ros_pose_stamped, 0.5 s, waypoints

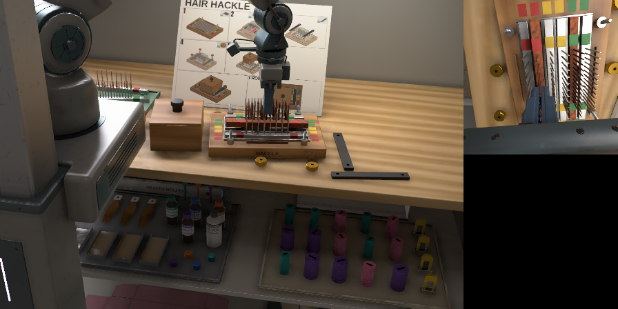R 422 -354 105, 0 0 -100, 99 16 0, 2. Base. Camera -883 -466 716, 86 13 -49, 16 -99 2
pose: {position: {x: 0.4224, y: -0.3538, z: 0.1048}, orientation: {x: 0.647, y: 0.762, z: 0.000, w: 0.001}}
gripper: {position: 0.0017}
base: {forward: 0.0000, left: 0.0000, turn_left: 0.000}

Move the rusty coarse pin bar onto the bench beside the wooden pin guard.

pose: {position: {x: 0.3912, y: -0.3120, z: 0.1785}, orientation: {x: 0.647, y: 0.762, z: 0.000, w: 0.000}}
gripper: {position: 0.0000}
